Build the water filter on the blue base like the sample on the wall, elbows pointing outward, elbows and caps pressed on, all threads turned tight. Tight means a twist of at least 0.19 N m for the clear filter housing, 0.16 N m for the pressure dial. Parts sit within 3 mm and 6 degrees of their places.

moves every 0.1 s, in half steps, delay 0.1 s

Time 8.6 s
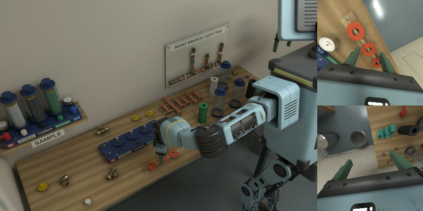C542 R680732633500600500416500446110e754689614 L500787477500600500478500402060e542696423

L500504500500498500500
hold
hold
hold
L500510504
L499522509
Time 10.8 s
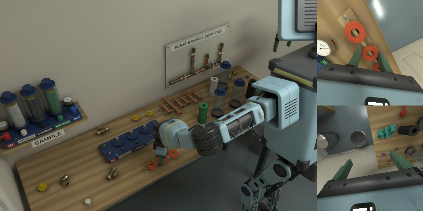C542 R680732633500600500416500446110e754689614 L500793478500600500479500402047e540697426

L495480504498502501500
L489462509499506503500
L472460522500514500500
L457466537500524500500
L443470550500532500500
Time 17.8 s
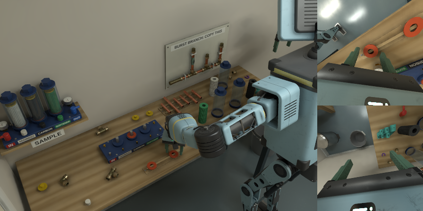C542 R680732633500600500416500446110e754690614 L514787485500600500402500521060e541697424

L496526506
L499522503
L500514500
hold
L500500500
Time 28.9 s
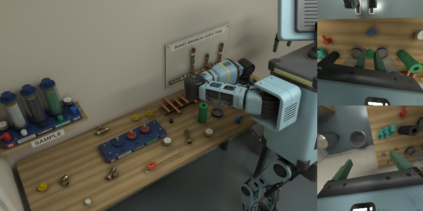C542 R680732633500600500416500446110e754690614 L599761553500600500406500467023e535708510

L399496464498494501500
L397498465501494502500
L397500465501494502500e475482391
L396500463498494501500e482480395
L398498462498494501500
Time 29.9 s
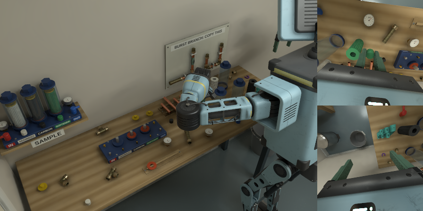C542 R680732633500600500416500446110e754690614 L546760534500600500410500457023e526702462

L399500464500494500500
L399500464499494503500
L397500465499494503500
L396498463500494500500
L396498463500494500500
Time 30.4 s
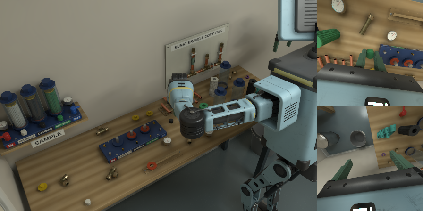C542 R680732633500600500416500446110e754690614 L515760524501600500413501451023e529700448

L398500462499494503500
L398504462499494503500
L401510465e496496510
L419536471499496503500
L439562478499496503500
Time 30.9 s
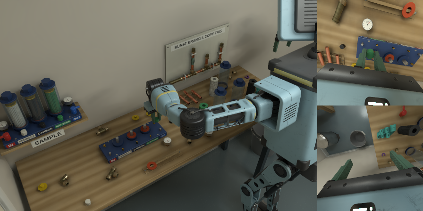C542 R680732633500600500416500446110e754690614 L489763515500600500415500447023e529700449

L467572488
L490566498
L501550502
L503532501
L502518499
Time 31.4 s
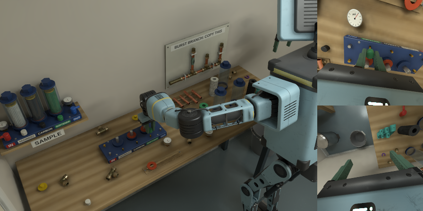C542 R680732633500600500416500446110e754690614 L484778513500600500416500446023e528704453

hold
L500504500
hold
hold
hold
L500506500
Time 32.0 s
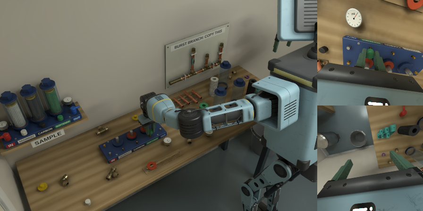C542 R680732633500600500416500446110e754690614 L484779513499600500416500446023e528704453

L500512500501500497500
L500518500
L500522500500500500500
L502522499
L501518497
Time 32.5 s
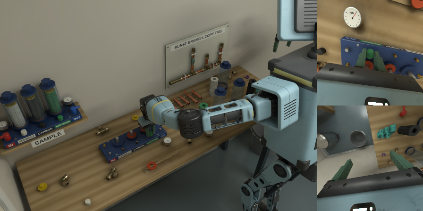C542 R680732633500600500416500446110e754690614 L484784513500600500416500446023e528706454

L500512500
hold
hold
hold
L500508500
L500518500
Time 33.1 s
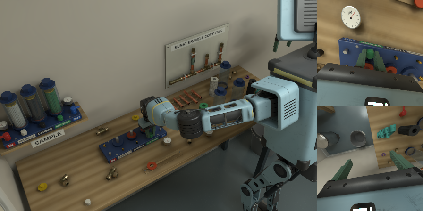C542 R680732633500600500416500446110e754690614 L484786513500600500416500446023e528706455

L500524500
L502532499
L502534499
hold
hold
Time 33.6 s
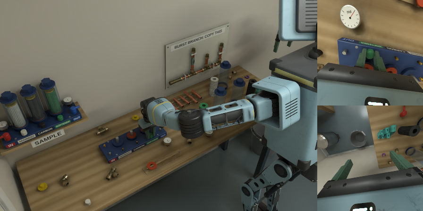C542 R681733633500600500416500446110e754690614 L484787513499600501416500446023e528707455

hold
L502520499
L500510500
L501504502
L501500502
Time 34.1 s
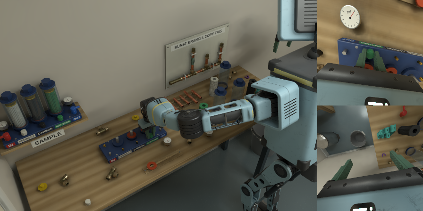C542 R680732633500600500416500446110e754690615 L484787513500600500416500446023e528707455

L501498502
hold
L501496502
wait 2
L501496502500500500515
hold
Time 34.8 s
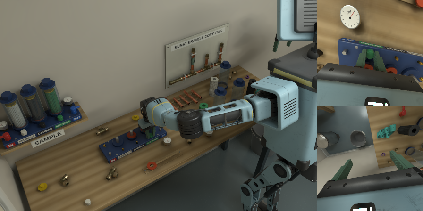C542 R680732633500600500416500446110e754690614 L484787513500600501416500446024e528707454

hold
hold
hold
hold
hold
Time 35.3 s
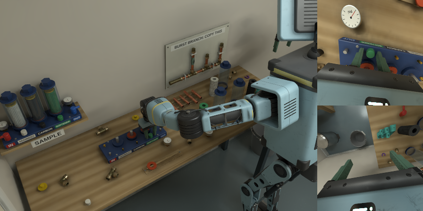C542 R680732633500600500416500446110e754690614 L484786513500600501416500446038e528707454

hold
hold
L499502498
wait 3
L502478499
L507452501498500501500
L525430507
L549424514499500498500
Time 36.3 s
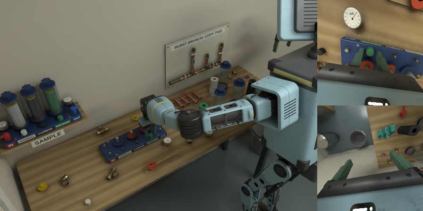C542 R680732633500600500416500446110e754690614 L485780513500600500416500446038e528704452

L575442519499498498500
L594466524
L604486526
L607494527502498499500e503490492
L609498528
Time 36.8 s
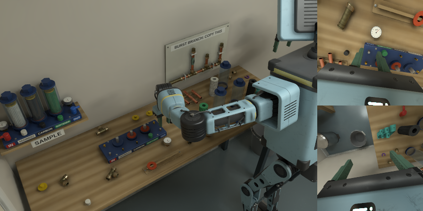C542 R680732633500600500416500446110e754690614 L508768519500600499416499446038e530701446

L607496527
L608502527499498498500
L607496529
L607496527501498497500
L608498527
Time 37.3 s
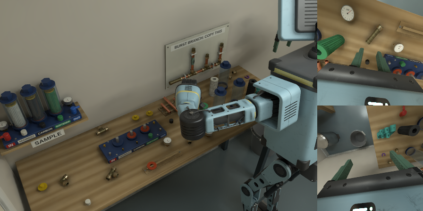C542 R680732633500600500416500446110e754689614 L535767525499600500417499444038e529702449

L607498527e486508556
L604496531500498500500
L603496535
L603496540501498497500
L602498542
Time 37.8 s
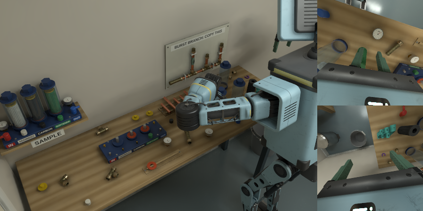C542 R680732633500600500416500446110e754690614 L566767534500600500418499443038e526706472

L602496547e510514617
L597496551500498500500e519512624
L594496554e529514622
L595498556499498498500e541516619
L592496559e549512614
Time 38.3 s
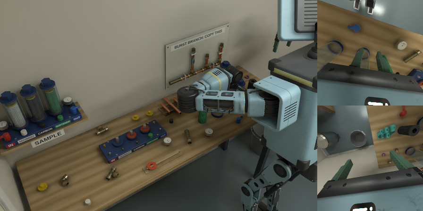C542 R680732633500600500416500446110e754690614 L593766547500600499419500442038e532710505

L592498559502498499500e558512608
L592498559e566510602
L592496559500498500500e571506594
L592498559500498500500e576504585
L592498559e580504579
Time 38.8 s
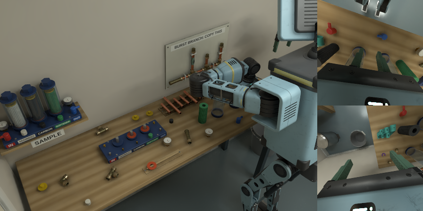C542 R680732633500600500416500446110e754689614 L615765561500600499420499440038e547712527

L592498559502498499500e583502570
L592500559e587502564
L589506558e588502555
L574536547
L554562536
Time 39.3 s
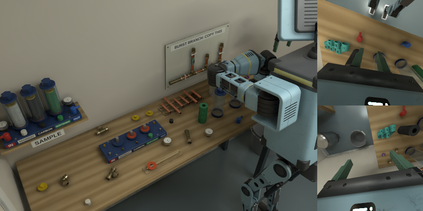C542 R680732633500600500416500446110e754690614 L641765577500600499421500439038e571713546

L528570521
L509564507
L500550500
L497534499
L497520499
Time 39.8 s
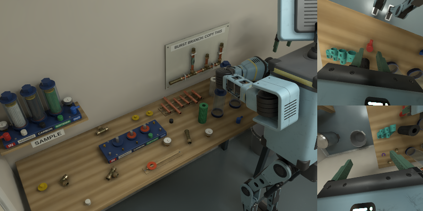C542 R680732633500600500416500446110e754690614 L649782582500600499421500439038e580722548

L500510500
L500504500
L500502500
hold
hold
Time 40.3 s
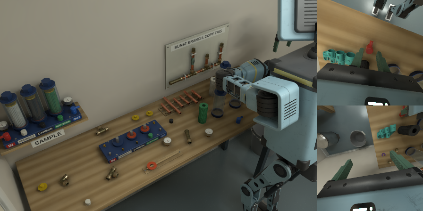C542 R680732633500600500416500446110e754690614 L648784582500600500421500439038e580723547

L499518503
L500536506501504502500
L500544504
L500538500e505512496
L500524500
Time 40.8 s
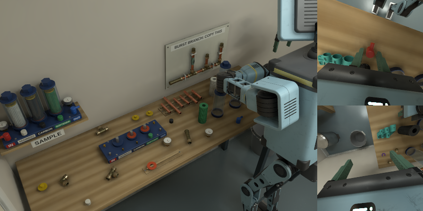C542 R680732633500600500416500446110e754690614 L648792583500600500420500440038e582726547

L500508500
hold
L500500500502500499462
hold
hold
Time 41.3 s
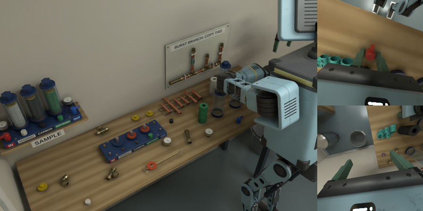C542 R680732633500600500416500446110e754690614 L648793583500600501420500440025e582727546

hold
hold
hold
L500476500498500501500
L500448500
L501418502
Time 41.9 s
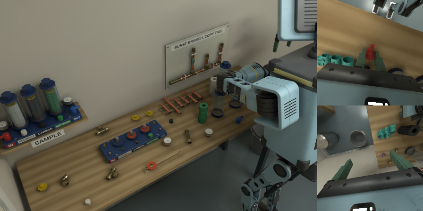C542 R680732633500600500416500446110e754690614 L649788583500600500420500441024e581724547

L498402501e488448512
L496392500e488442512
L491392495e486444508
L476400484497504499500e471448499
L459412474497510499500
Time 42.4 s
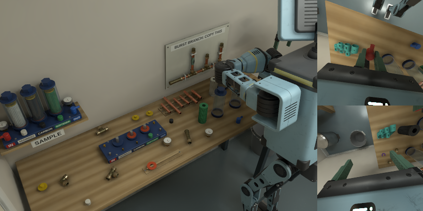C542 R680732633500600500416500446110e754690614 L646760581500600500419500442024e576710549

L434444460498516501500
L416476448500520500500
L409504442500522500500
L409522442498522501500
L409530442498522501500
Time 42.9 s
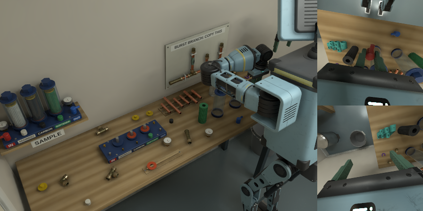C542 R680732633500600500416500446110e754690614 L624754568500600500409500458024e555708536

L410530444498522501500
L409530442498522501500
L409530442498522501500
L410528444500522500500
L412528443500522500500e447496392
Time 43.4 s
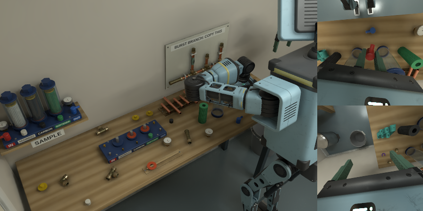C542 R680732633500600500416500446110e754690614 L599762553500600500403500477024e535711510

L412528443498522501500e456492388
L410528444498522501500e464492383
L407528448501522502500e473492381
L406530450500524500500e483492386
L402530467500524500500e493490404
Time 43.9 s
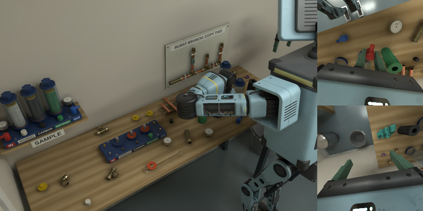C542 R680732633500600500416500446110e754689614 L577770540500600500400500496024e527709485

L397528486501524502500
L401530506499524503500
L407528521498522501500
L429520521498516501500
L454512515501510502500
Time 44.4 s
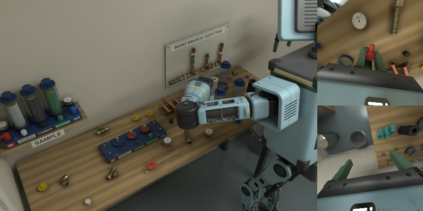C542 R680732633500600500416500446110e754690614 L550777540500600499402500518024e526708469

L480506508
L494502502
hold
hold
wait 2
B500503500
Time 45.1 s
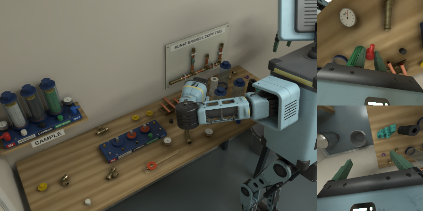C542 R680732633500600500416500446110e754690614 L547778541499600500402499520024e526708469

B500508500
B500513500
B500518500
B499522500
L498500501 B499526500
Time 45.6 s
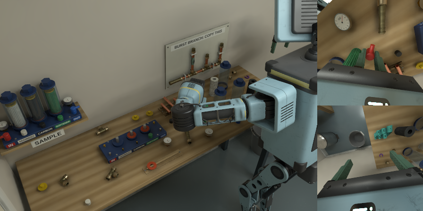C542 R674732629500600500416500446110e747690610 L541778537499600500402499520024e520708465

B500530500
B500533500
B500535500
B500536500
B500536500
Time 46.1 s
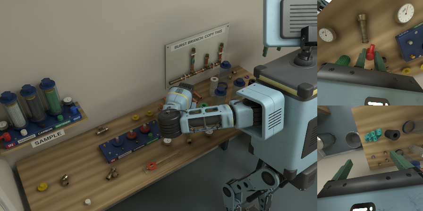C542 R659732619500600500416500446110e732690600 L525778527499600500402499520024e505708455

B499536500
B499535500
B500533500
B500531500
B500528500
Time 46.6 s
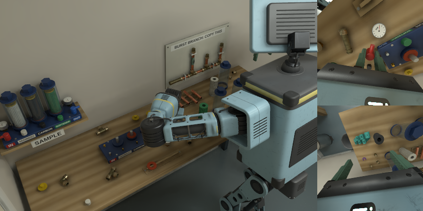C542 R643732609500600500416500446110e717689590 L510778517499600500402499520024e489708445

B500524500
B500520500
B500515500
B500510500
B500505500
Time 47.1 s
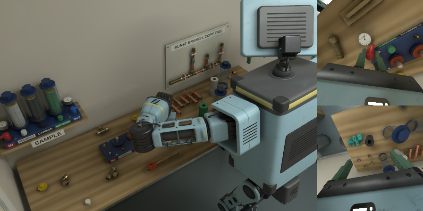C542 R634732603500600500416500446110e708689585 L501778512500600500402500520024e481708440

hold
hold
hold
hold
hold
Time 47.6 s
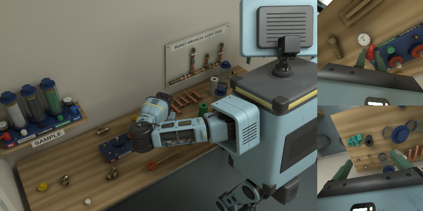C542 R634732604500600500416500446110e708690585 L501778512499600500402499520024e480708439

L494482496500502500500
L484466493499506498500
L458470483499516498500
L431486470500524500500
L411496463500530500500
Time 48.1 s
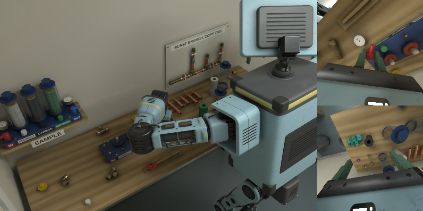C542 R634732604500600500416500446110e708690585 L493773508500600500405500530024e480705433

L401498459500536500500
L397496456500538500500
L397494456498538501500
L397496456499538503500
L397498456501538502500
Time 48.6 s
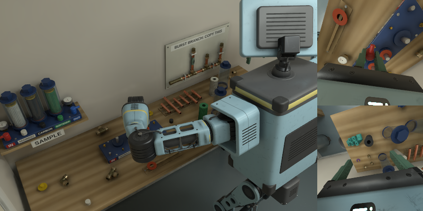C542 R634732603500600500416500446110e708690585 L465772497500600500420500561024e482703423

L397496456500538500500
L400496457498536501500
L409496462498534501500e498494510
L421500466498530501500
L442510474499522503500
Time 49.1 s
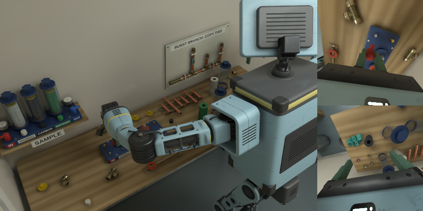C542 R634732603500600500416500446110e708689585 L439771486501600500443500582024e482702424

L463526483499516503500
L482530494
L495528498500502500500
L500518500
L500510500
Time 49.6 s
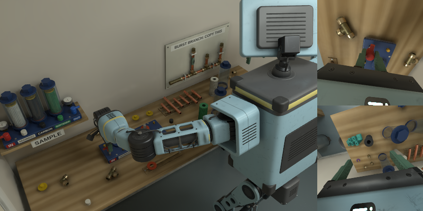C542 R634732603500600500416500446110e708689585 L434777484500600500449500586024e482704426

hold
L501502502
hold
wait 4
L500498500
hold
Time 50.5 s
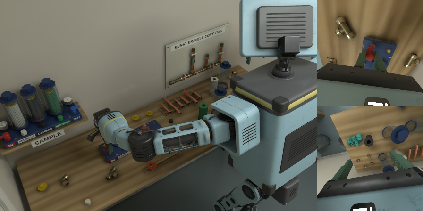C542 R634732603500600500416500446110e708689585 L434778484500600500449500586024e482705426

hold
hold
L498504501
L497510499500498500500
L497520499
L499524498
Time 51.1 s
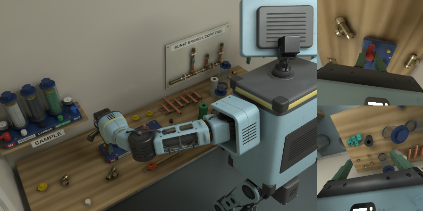C542 R634732603500600500416500446110e708689585 L434779484500600500448500586024e482705427

L499524498
L500520500
L500514500
hold
hold
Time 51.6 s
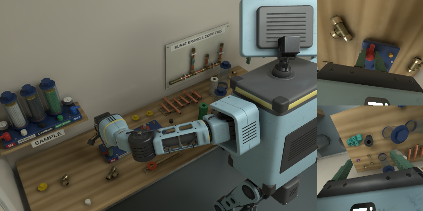C542 R634732603500600500416500446110e708689585 L434784484500600500448500586024e481707428

hold
L501508502
L501518502
L501524502
L500532500
hold
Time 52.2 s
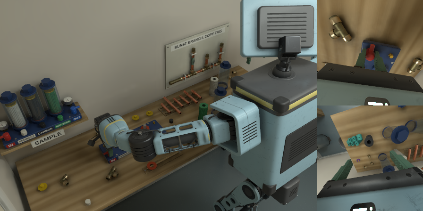C542 R635732603500600500416500446110e708689585 L434785484499600500448499586024e482708429

L501530502499500498500
hold
hold
L501520502
L501510502
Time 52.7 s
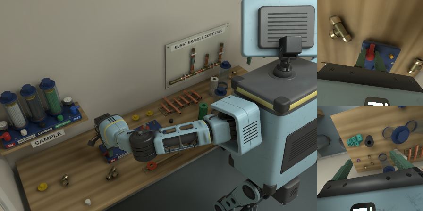C542 R635733603500600500416500446110e708690585 L434786484500600500448500585024e481708429

L501504502
L501500502
L501498502
hold
hold
